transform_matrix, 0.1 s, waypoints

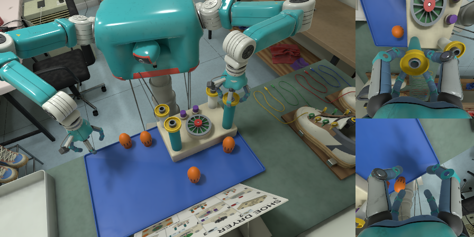R 476 -250 964, 0 0 -100, -88 -47 -1, 66, tips 0 -40 123, 40 0 123, 0 40 123, -39 0 123. L 401 281 1037, 0 0 -100, -42 -91 0, 54, tips 0 34 123, 34 0 123, 0 -34 123, -34 0 123. Base. Camera 917 101 1631, -61 -2 -80, 8 99 -9
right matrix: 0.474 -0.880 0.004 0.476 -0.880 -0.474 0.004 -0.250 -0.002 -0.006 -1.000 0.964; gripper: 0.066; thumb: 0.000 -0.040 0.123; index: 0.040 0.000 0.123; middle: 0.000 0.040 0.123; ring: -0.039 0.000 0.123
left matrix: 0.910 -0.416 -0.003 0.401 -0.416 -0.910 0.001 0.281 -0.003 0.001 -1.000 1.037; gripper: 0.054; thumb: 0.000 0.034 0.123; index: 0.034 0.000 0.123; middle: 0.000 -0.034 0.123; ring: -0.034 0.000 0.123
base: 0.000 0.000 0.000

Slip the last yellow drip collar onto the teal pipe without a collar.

right matrix: 0.474 -0.880 0.002 0.476 -0.880 -0.474 -0.001 -0.250 0.002 -0.001 -1.000 0.963; gripper: 0.067; index: 0.039 0.000 0.123
left matrix: 0.906 -0.423 0.000 0.401 -0.423 -0.906 -0.007 0.281 0.003 0.006 -1.000 1.025; gripper: 0.040; thumb: 0.000 0.026 0.120; index: 0.020 0.000 0.119; middle: 0.000 -0.021 0.119; ring: -0.020 0.000 0.119
base: 0.000 0.000 0.001
